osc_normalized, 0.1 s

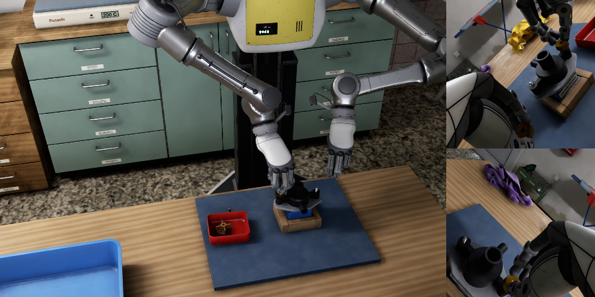R 605 -100 148, -1 -1 -100, 96 27 -1, 6, tips 17 39 134, 25 62 135, 7 62 135, -11 44 72. L 538 67 126, 0 0 -100, -96 28 0, 17, tips 16 -33 134, 26 -67 135, 7 -67 135, -11 -47 60. Base. Camera 1642 -366 1061, -80 9 -59, 13 99 -3

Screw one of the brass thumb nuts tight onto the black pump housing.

[-0.006, -0.001, -0.005, -0.002, 0.003, 0.264, 0.88, 0.000, 0.000, 0.000, 0.000, 0.000, 0.000, 0.000, 0.000, 0.000, 0.000, 0.000, 0.000, 0.000, 0.000, 0.000, 0.000, 0.000, 0.000, 0.95, 0.000, 0.000, 0.000, 0.000, 0.000, 0.000, 0.000, 0.000, 0.000, 0.000, 0.000, 0.000, 0.000, 0.001, 0.001]
